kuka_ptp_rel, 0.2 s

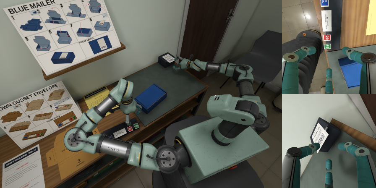R joints 89 43 -101 82 -148 32 52, 764 -251 83, 86 21 -47, -46 -11 -88, 53, tips 0 -34 147, 30 17 146, -30 17 146. L joints 108 63 -77 129 -116 135 55, 338 291 180, 0 0 -100, 82 57 0, 75, tips 0 45 146, 39 -23 146, -40 -22 146. Torso joints 288. Base. Camera -77 323 862, 62 -16 -77, -32 -94 -6

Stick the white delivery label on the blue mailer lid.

R: PTP_REL {A1 1.19, A2 -3.03, A3 -2.43, A4 -4.70, A5 3.10, A6 -2.70, A7 0.06}
R: GRIP(44.4)
R: SET_thumb({thumb_x 0.0, thumb_y 5.2, thumb_z 0.0})
R: SET_index({index_x -4.5, index_y -2.3, index_z -0.5})
R: SET_middle({middle_x 4.0, middle_y -2.0, middle_z -0.4})
L: PTP_REL {A1 -0.41, A2 0.13, A3 -0.03, A4 0.18, A5 -0.11, A6 -0.37, A7 0.19}
L: GRIP(74.9)
SET_torso({t1 2.5})
